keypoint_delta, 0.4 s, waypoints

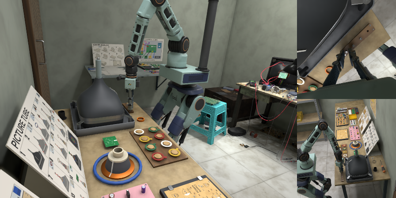R -83 447 1090, 1 100 1, 9 -1 100, 18. Base. Camera 480, 2 34 94, 100 -6 0

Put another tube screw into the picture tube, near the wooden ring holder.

R500504500500500499500500499 B500500500
